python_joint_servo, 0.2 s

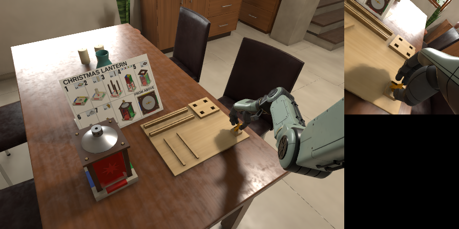R joints -6 18 60 32 -56 -59, 628 157 71, 0 0 -100, 61 79 0, 19, tips 20 38 148, 31 76 150, 8 76 150, -13 48 80. Torso joints 823. Base. Camera -152 191 809, 68 26 -69, 37 -93 1
arm.servo_j([-0.099, 0.320, 1.056, 0.553, -0.979, -1.033])
arm.gripper.move(0.019)
arm.move_thumb(0.020, 0.038, 0.148)
arm.move_index(0.031, 0.076, 0.150)
arm.move_middle(0.008, 0.076, 0.150)
arm.move_ring(-0.013, 0.048, 0.080)
torso.move(0.823)
base.move(0.000, 0.000, 0.000)

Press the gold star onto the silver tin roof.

arm.servo_j([-0.100, 0.323, 1.031, 0.560, -0.955, -1.046])
arm.gripper.move(0.012)
arm.move_thumb(0.020, 0.041, 0.148)
arm.move_index(0.031, 0.072, 0.150)
arm.move_middle(0.008, 0.071, 0.150)
